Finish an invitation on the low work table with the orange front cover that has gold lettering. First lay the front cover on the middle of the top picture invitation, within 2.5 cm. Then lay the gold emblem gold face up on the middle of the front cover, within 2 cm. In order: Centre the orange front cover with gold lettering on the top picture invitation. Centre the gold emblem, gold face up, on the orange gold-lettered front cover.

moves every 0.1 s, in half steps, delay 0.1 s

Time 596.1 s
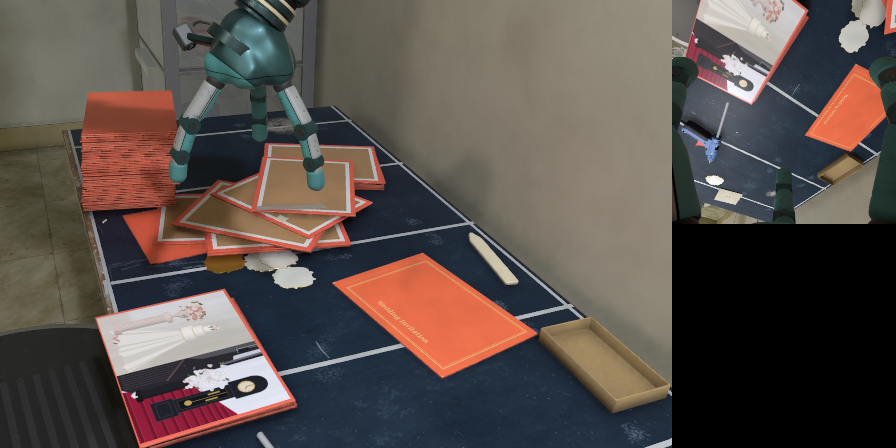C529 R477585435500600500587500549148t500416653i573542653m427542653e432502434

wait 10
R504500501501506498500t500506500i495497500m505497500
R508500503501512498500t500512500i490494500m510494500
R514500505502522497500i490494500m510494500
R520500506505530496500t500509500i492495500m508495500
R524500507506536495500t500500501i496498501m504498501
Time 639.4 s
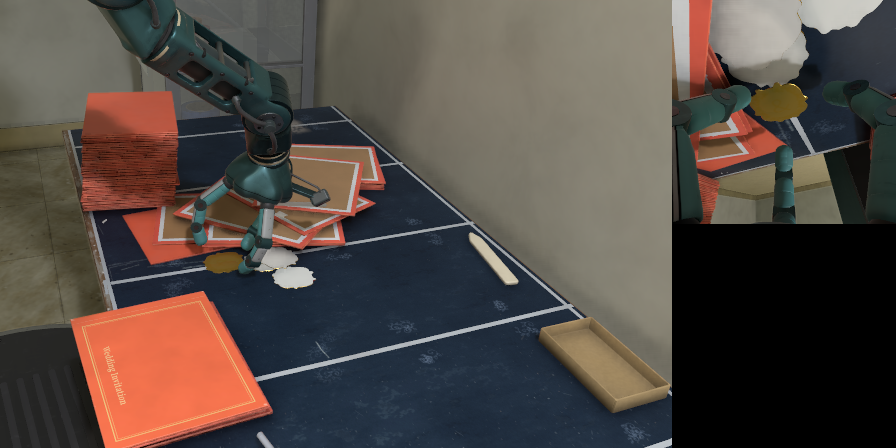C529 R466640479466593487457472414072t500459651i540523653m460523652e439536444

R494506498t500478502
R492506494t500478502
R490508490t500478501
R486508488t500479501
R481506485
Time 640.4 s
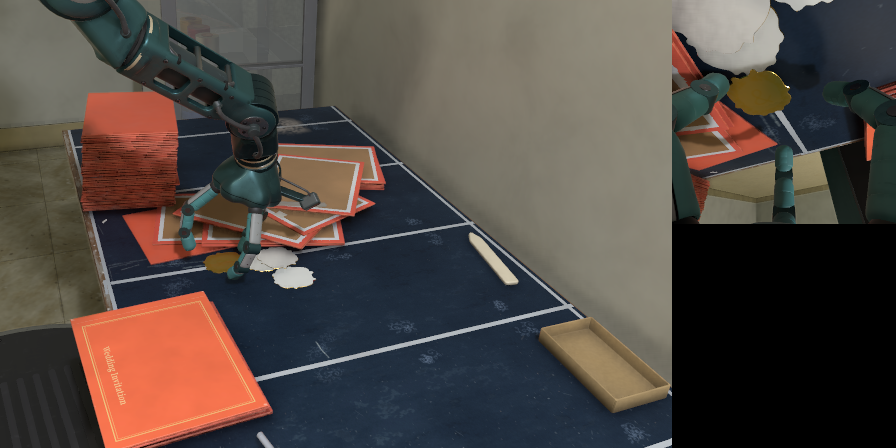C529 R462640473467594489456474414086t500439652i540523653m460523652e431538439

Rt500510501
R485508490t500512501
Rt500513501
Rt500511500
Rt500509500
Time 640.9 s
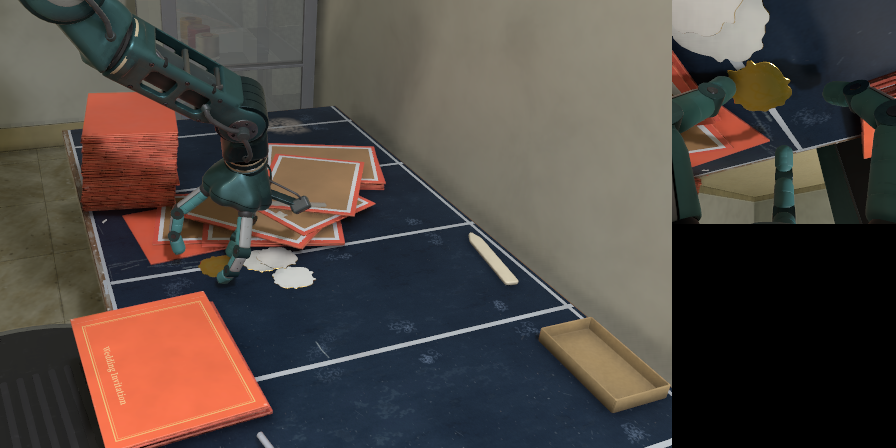C529 R459640471466593488457473414080t500448653i540523653m460523652e428538437

Rt500506499
hold
hold
R498502499
Rt500499500
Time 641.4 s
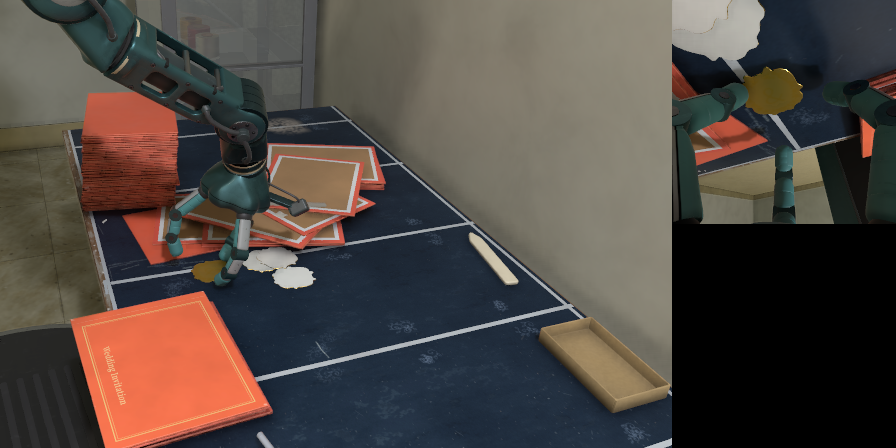C529 R458641471465593487457472414074t500457652i540523653m460523652e429538437

hold
R500498500500500500500t500498500
R500492500t500497500
R500488503503496495500t500505493i496497495m504498496
R502488504507488486500
R501492506512482479500t500506493i495497494m505497494
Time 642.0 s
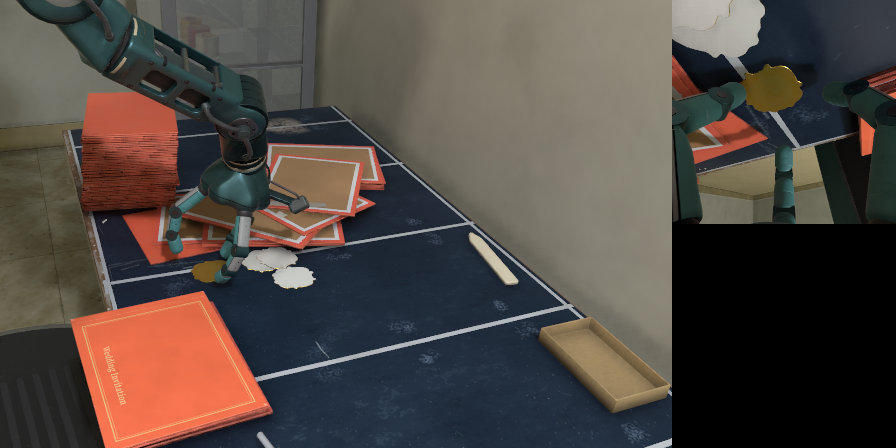C529 R458639471467593487458473413073t500456651i539522652m461523652e427538436

R499498504514480476500t500504495i496498493m505497493
R500502503514478473500t500502499i498499500m502499500
R500504503515478471500t500504499i494497499m506497499
R500502503514480476500t500500499i499499498m501499498
R500502503511484481500t500501502i495497497m505497497
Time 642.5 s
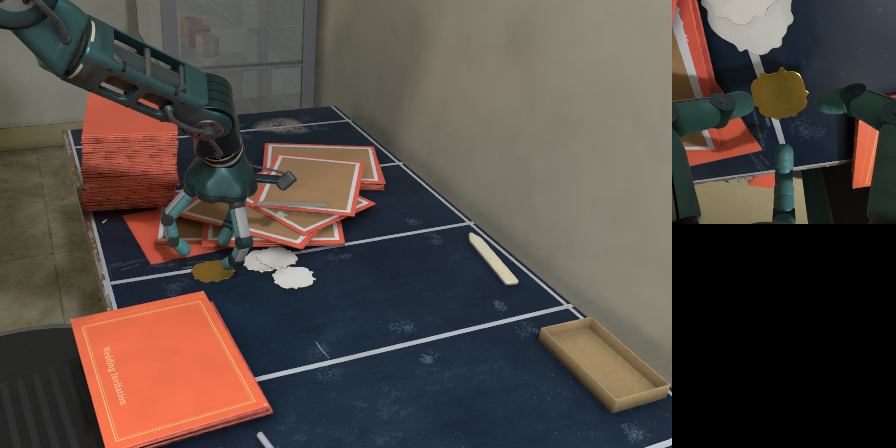C529 R459639472490599495471492405058t500464644i533519646m467519646e417538430

R500502503506490487500t500504500i492495495m508495495
R500502500503496495500t500499499i502501499m499501499
Rt500501498i499500499m501500499
R500500500t500497498i506503500m494503500
R500500500500500500500
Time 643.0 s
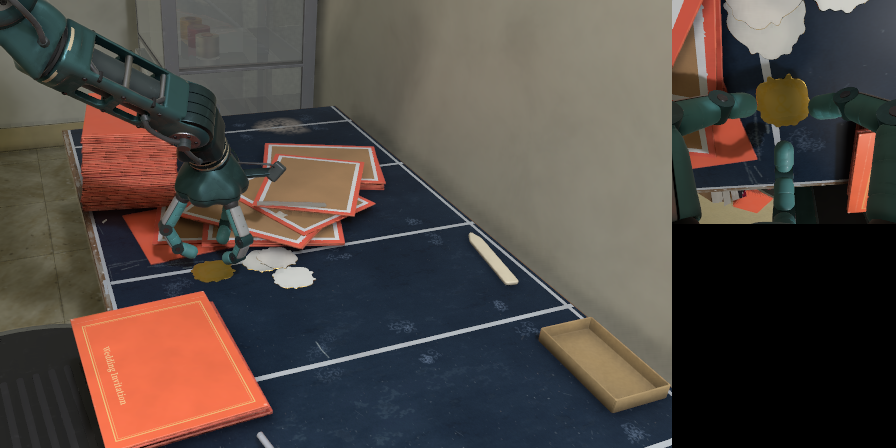C529 R460639473500600500478500402050t500465643i528516642m472516642e414538428

R500504500t500497502i505503503m495503503
R498512499t500498502
R497520500
R499524502
R500524500
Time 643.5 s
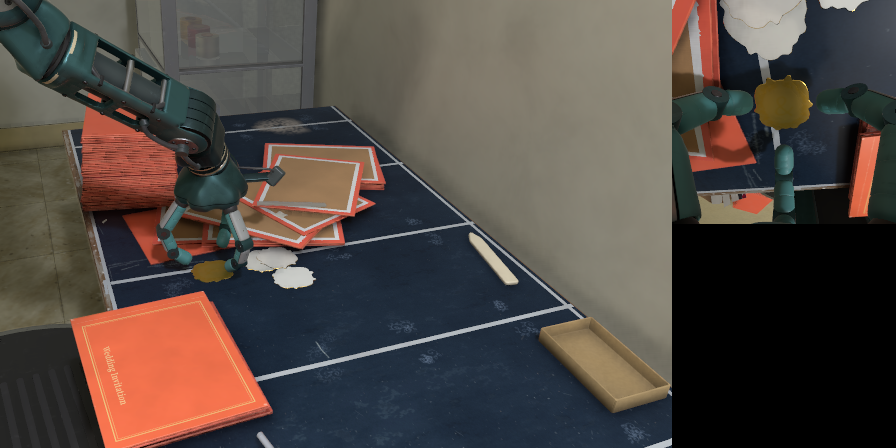C529 R459641472500600500478500402060t500463644i533519645m467519645e416538429

R500522500
R500516500
R500510500t500499501
R498510499t500501499i498499498m502499498
R498514499i498499497m502499497
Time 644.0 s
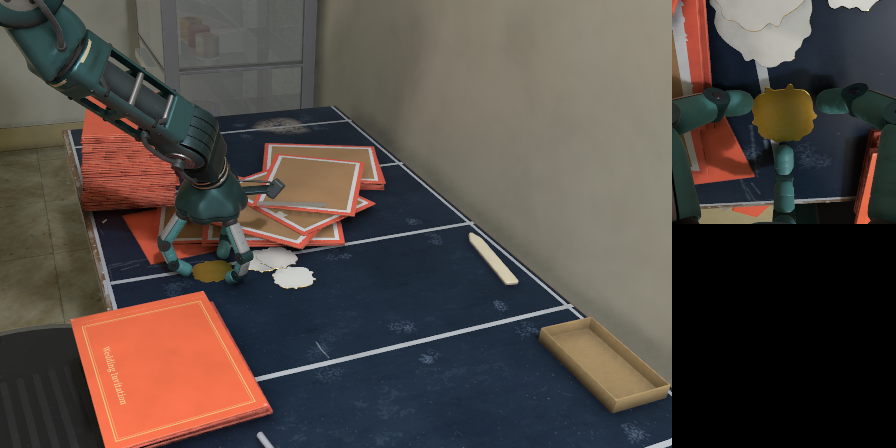C529 R459646473500600500478500402060t500463644i534519644m466519644e420538431

R498514499t500500498i497498497m503498497
hold
Rt500502497i495497495m505497495
Rt500504496
hold
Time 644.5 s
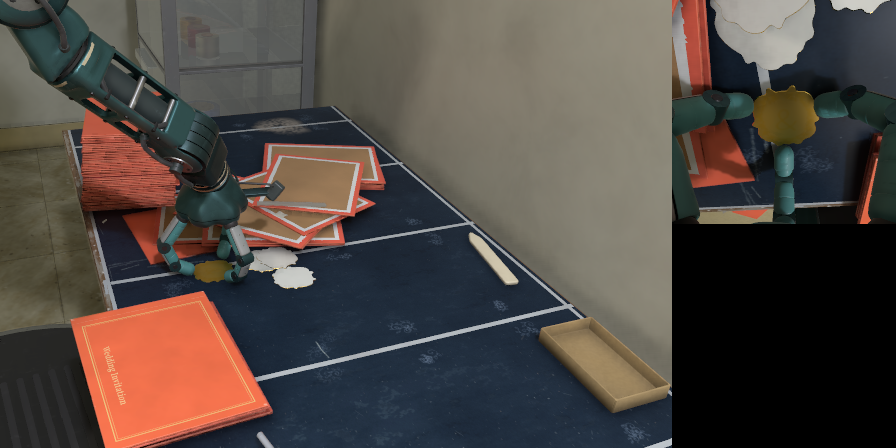C529 R459647473500600501478501402055t500464640i531518641m469518640e421539432

Rt500503500i499500500m501499500
Rt500503502i496498499m504498499
Rt500504502i495497499m505497499
hold
hold
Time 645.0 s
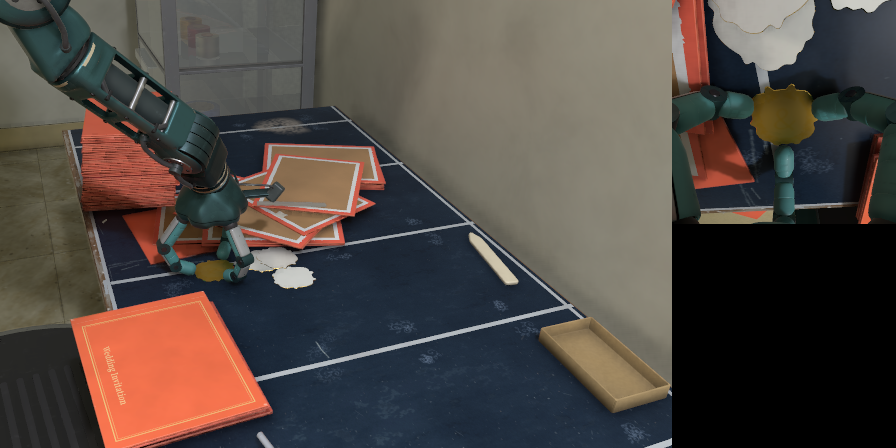C529 R459647473500600500478501402052t500464639i529517638m471517638e421539432

Rt500504500
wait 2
R500502497
R500498497
R498492499
R498486499
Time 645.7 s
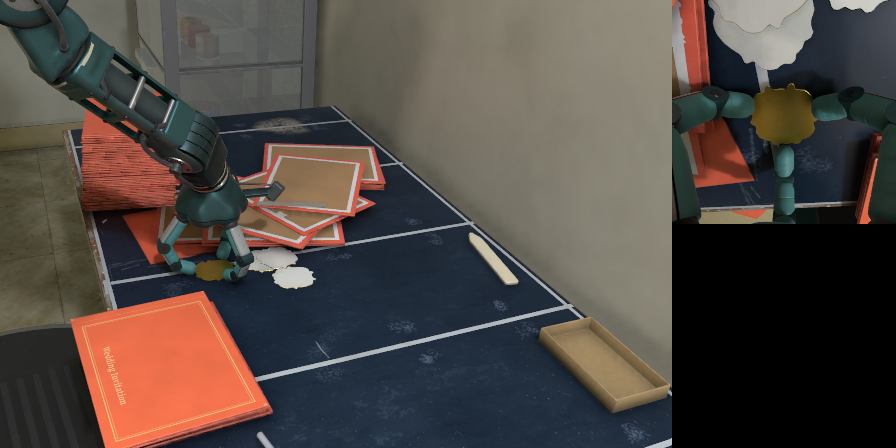C529 R459647473500600501478501402052t500464641i529517638m471517638e420539432

R500474500t500505498
R500462497
R499456492
R498458479
R496470456
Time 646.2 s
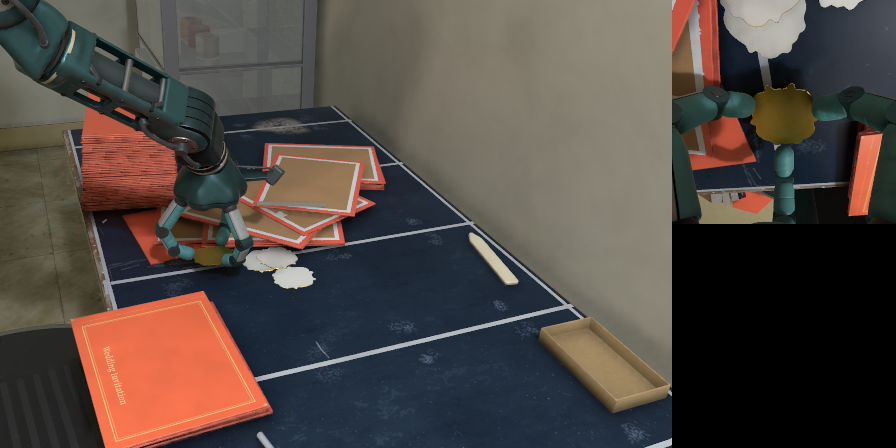C529 R459639472500600500478500402052t500465641i529517638m471517638e414538427

R494482435
R490494420
R491500411
R492502409
R491502408
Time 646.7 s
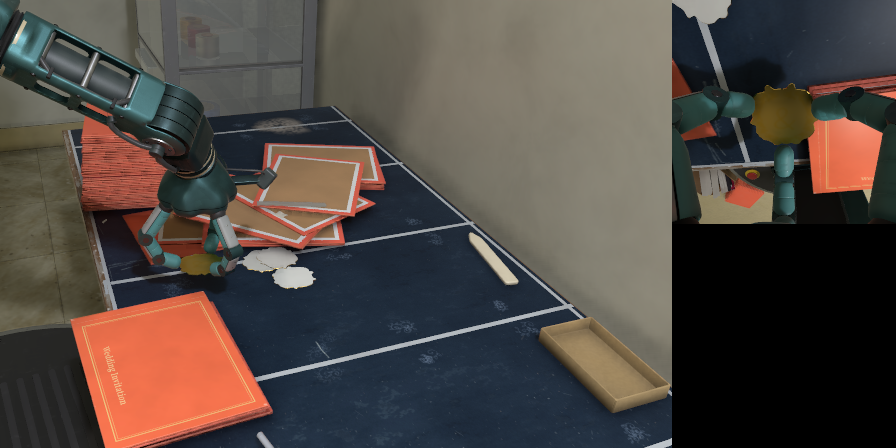C529 R457635455500600501478501402052t500465641i529517638m471517638e402536429

R491502408
R492502407
R493502405
R492502407i496498499
R492504417
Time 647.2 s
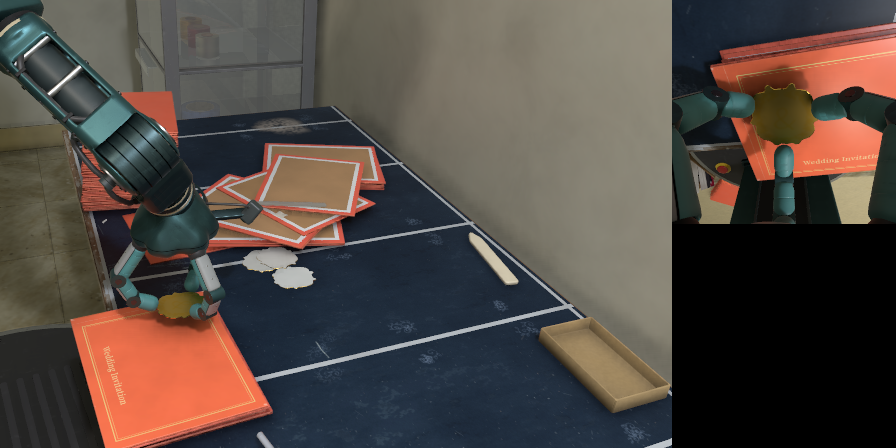C529 R455635431501600501478501402052t500465641i529517638m471517638e407537441

R493508429
R495514451
R498520474
R500522490
R500522497
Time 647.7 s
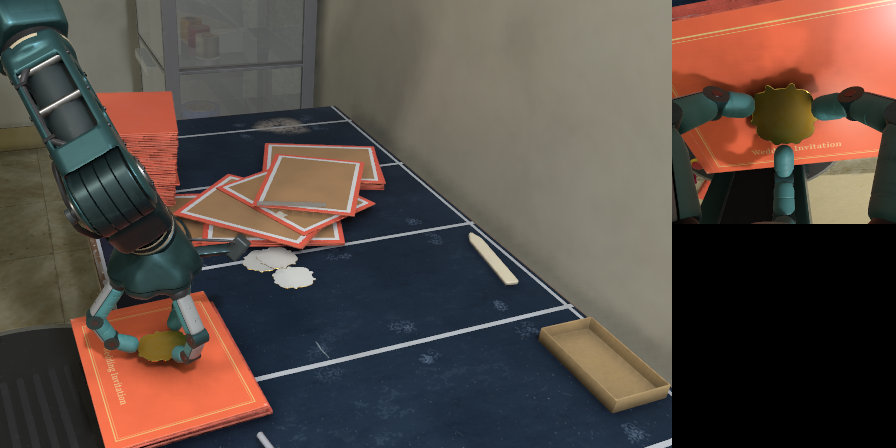C529 R453638416500600501478501402052t500465641i529517639m471517638e416538438

R500516500
R500510500
R500506500
hold
hold
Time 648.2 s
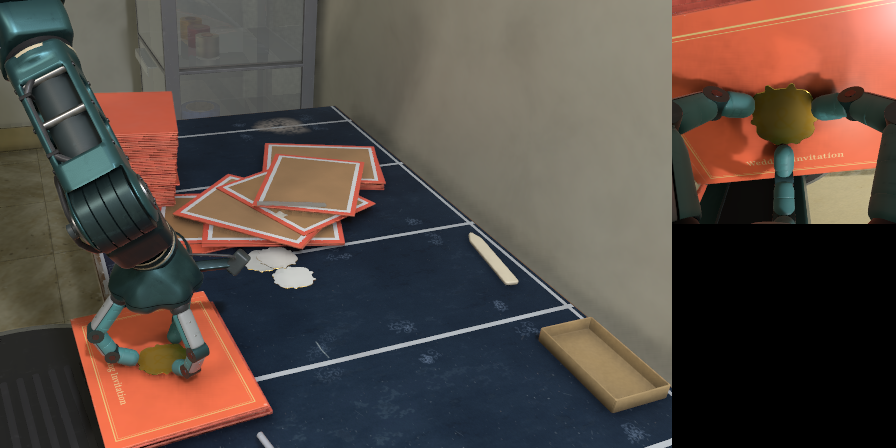C529 R453641416500600500478500402052t500465641i529517639m471517638e418538435

R500498500t500504498i497498499m503498499
R500496500t500501500i499499500m501499500
R500492500t500499501i500500501m500500501
R500488500i501501502m499501502
R500486500t500498503i502501503m498501503
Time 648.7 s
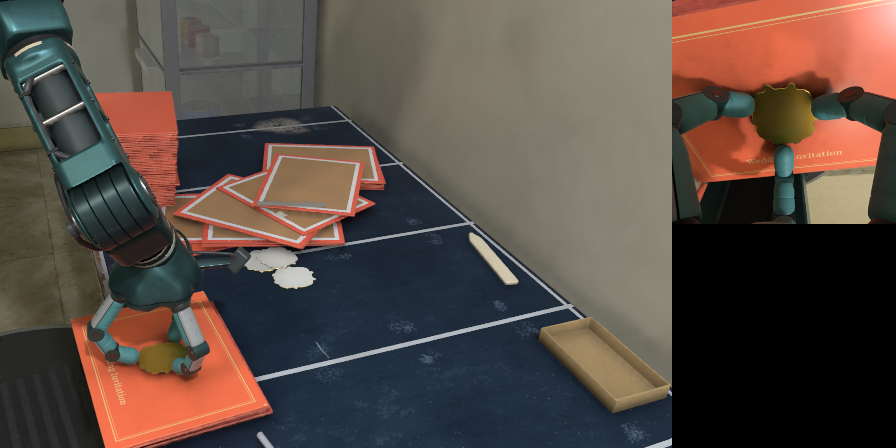C529 R453640415500600500478500402052t500464641i529517639m471517639e418538436

R500482500i503502503m497502504
R500476500t500494508i507504510m493504510
R500470500t500489509i510506511m490506511
R500456500t500485507i514508508m487508508
R500442500t500487503i511506504m489506504
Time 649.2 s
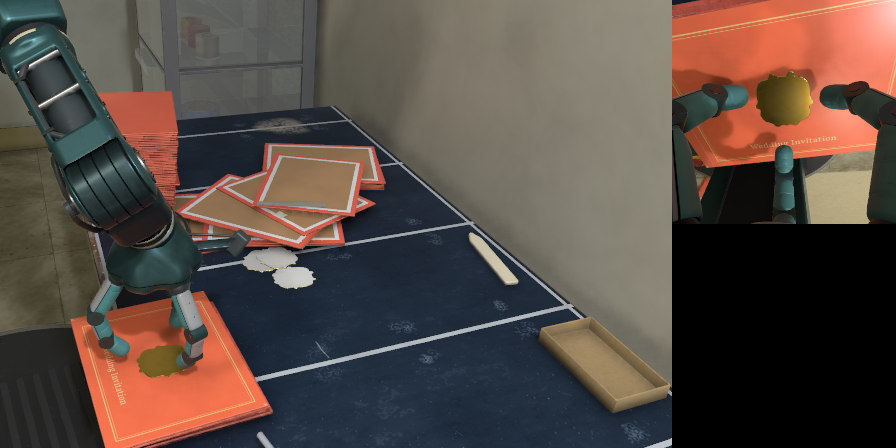C529 R453634415500600500478500402073t500455651i539522651m461523651e415538439

R499434502m493504501
R500436500i504502500
R500448500
R500464500
R500482500
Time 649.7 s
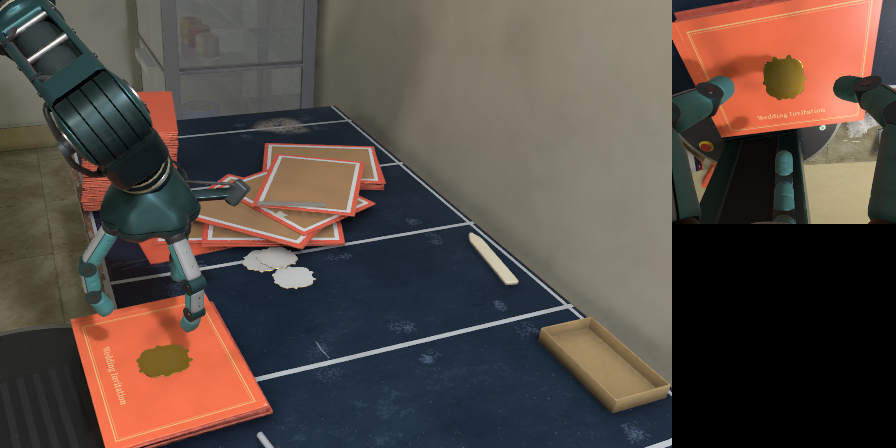C529 R453619416500600500478500402094t500445652i548528652m452528653e410537445

hold
hold
hold
hold
hold
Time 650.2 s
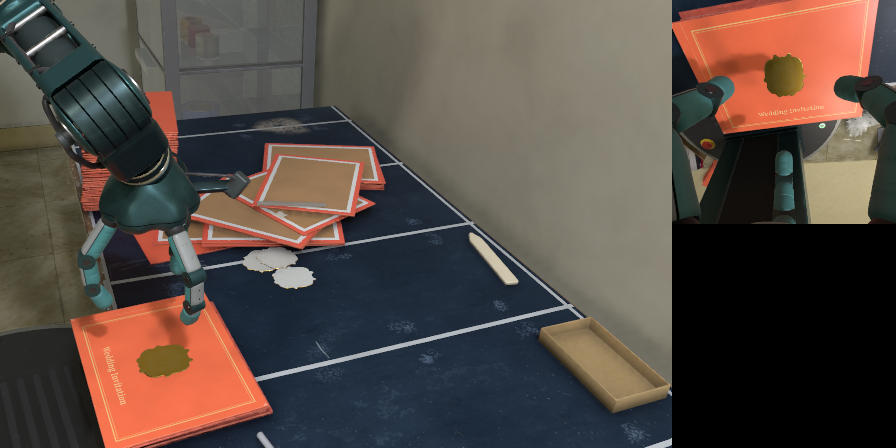C529 R453617416500600500478500402094t500445652i548528652m452528653e409537446

hold
hold
hold
hold
hold
